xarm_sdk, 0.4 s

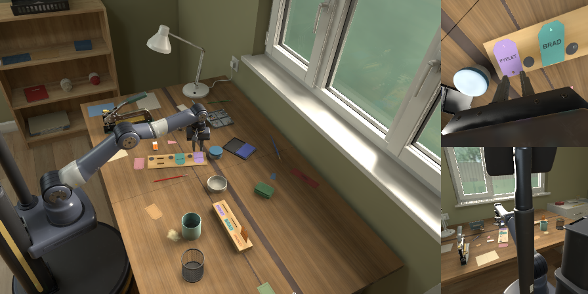R 708 -114 794, 0 3 -100, -87 50 2, 25. Base. Camera -30 -1145 1929, 49 57 -66, 79 -62 5
arm.set_servo_cartesian([708.1, -113.9, 794.5, 179.1, 1.7, -120.1])
arm.set_gripper_position(194)
base.move(0.0, 0.0, 0.0)

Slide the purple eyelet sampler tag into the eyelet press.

arm.set_servo_cartesian([691.3, -125.9, 789.4, 175.6, 16.0, -117.3])
arm.set_gripper_position(511)
base.move(0.0, 0.1, 0.0)
